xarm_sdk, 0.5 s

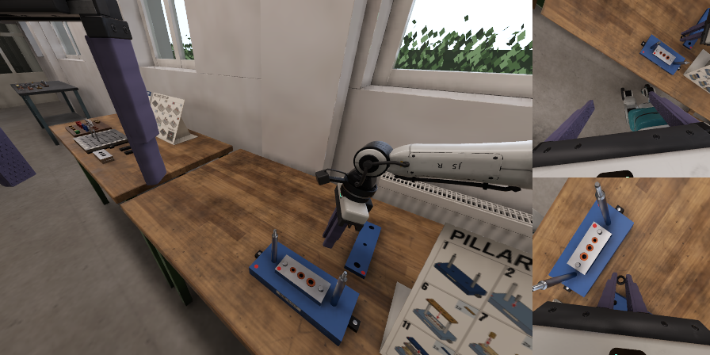R 507 -180 95, 4 16 -99, 97 -24 0, 20. L 328 178 429, 0 0 -100, 0 -100 0, 128. Base. Camera 159 -2 529, 84 -2 -55, -2 -100 0
right.set_servo_cartesian([506.5, -179.9, 94.7, 179.8, -9.7, 76.2])
right.set_gripper_position(130)
left.set_servo_cartesian([327.6, 178.1, 429.2, -180.0, 0.0, 0.0])
left.set_gripper_position(850)
base.move(0.0, 0.0, 0.0)

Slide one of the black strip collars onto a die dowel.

right.set_servo_cartesian([466.9, -66.0, 92.4, 179.8, -10.1, 76.2])
right.set_gripper_position(0)
left.set_servo_cartesian([327.6, 178.2, 429.0, -180.0, 0.0, 0.0])
